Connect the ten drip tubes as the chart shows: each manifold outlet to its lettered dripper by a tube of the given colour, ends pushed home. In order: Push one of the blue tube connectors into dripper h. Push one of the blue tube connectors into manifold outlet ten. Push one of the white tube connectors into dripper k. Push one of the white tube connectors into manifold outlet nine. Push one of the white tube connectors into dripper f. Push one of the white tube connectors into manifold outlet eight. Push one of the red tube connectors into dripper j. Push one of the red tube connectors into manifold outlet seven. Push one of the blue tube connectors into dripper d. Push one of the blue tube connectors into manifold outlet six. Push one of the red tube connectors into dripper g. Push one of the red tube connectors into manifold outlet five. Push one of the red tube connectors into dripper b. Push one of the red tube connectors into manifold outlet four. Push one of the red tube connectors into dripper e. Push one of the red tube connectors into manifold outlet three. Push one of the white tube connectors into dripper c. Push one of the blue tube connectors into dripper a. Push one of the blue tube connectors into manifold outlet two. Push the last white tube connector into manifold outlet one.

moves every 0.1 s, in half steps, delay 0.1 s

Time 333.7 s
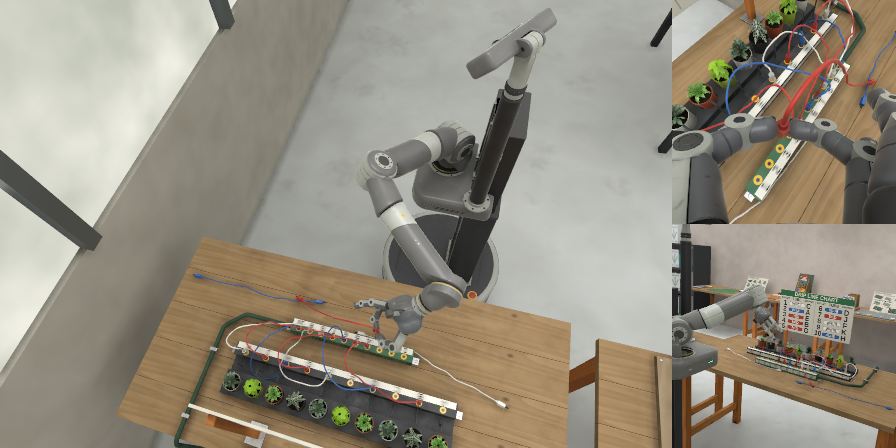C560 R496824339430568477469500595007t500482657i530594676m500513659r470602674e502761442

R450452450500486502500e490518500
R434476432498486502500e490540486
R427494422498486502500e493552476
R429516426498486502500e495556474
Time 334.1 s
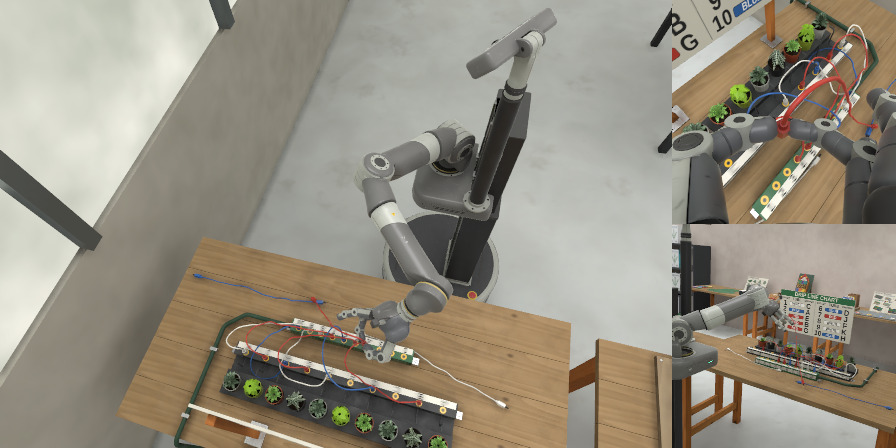C560 R485815327432568471460500592007t500482657i530594676m500513659r470601674e500764442

R440534436496488502500e497554476
R456560455496490504500e495552482
R473582471e494552488
R487602484e490556494
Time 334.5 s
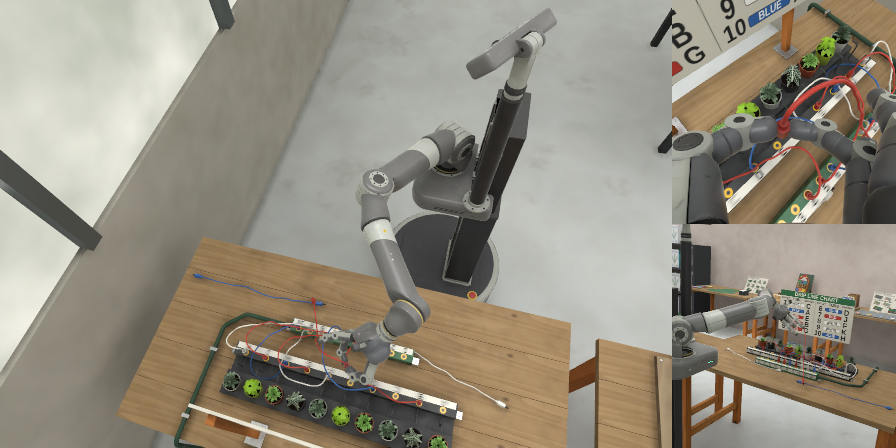C560 R473824314434567466453499588007t500482657i530594676m500513659r470601674e500776436

R496618496e488558498
R502624502498498500500e490558496
R502616502e494556496
R502604502e498550496
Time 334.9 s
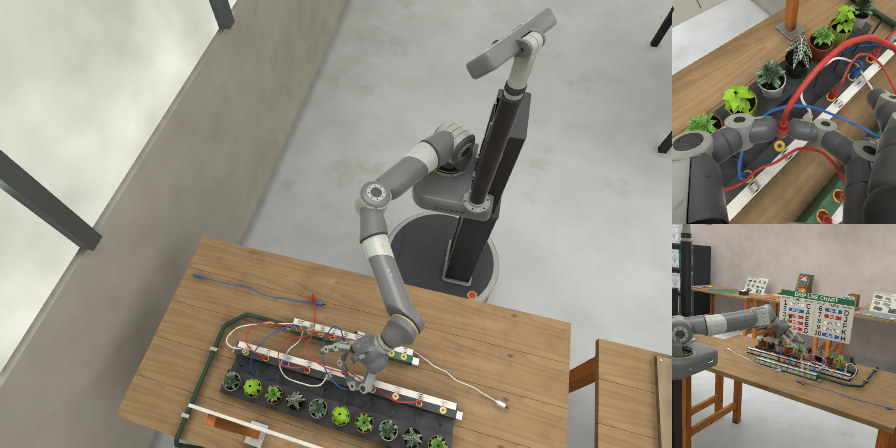C560 R472849313434566465452500588007t500482657i530594676m500513659r470601674e499788434

R500590502t500516491m500475484r500499500e502546492
R500566500e502538496
R502546502r500498501e502524496
R502528502r500497501
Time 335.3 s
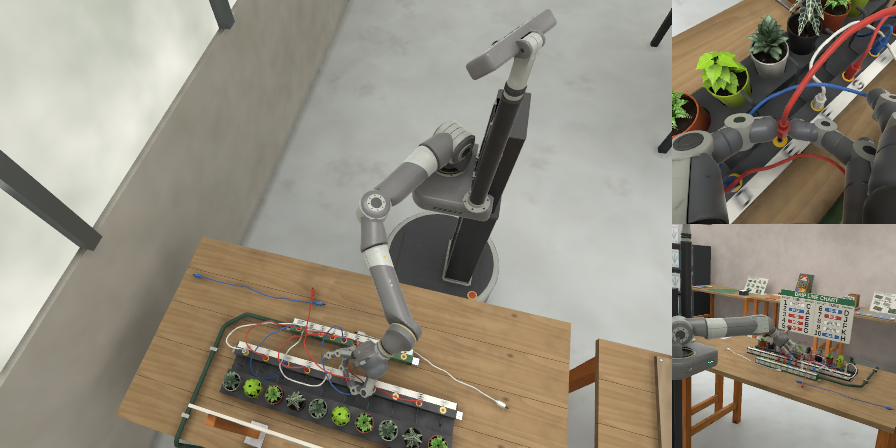C560 R472867313434566464452500588007t500483657i530594676m500513659r470600674e499798433

R502516502
R502508500
Rr500497501
hold
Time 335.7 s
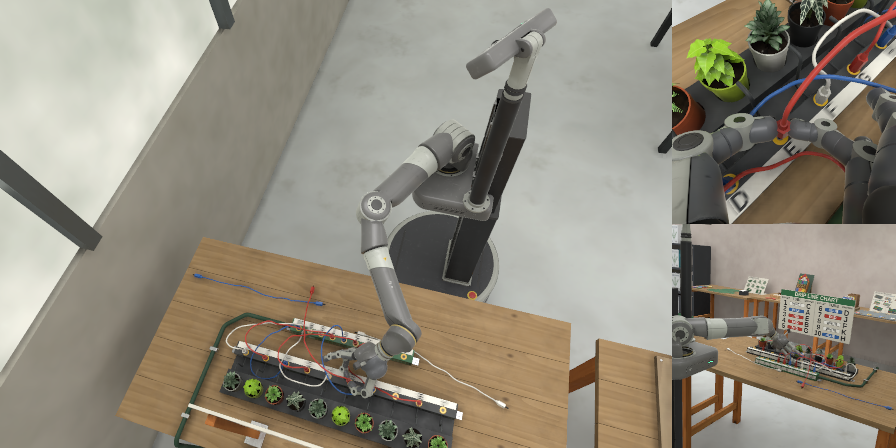C560 R472870313434566464452500588007t500483657i530594676m500513659r470596675e499800432

hold
hold
R502504500
R502508500
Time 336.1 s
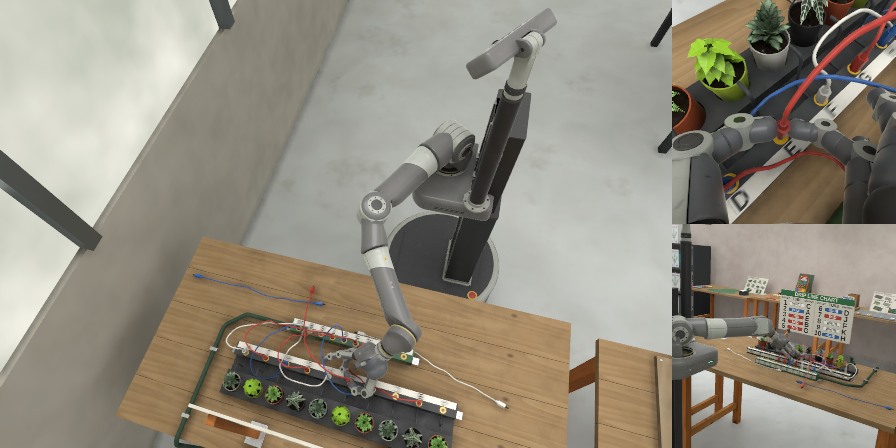C560 R472870313434566464452500588007t500483657i530594676m500513659r470595676e499800432

R502510500
R500510500
R500512500
R500512502
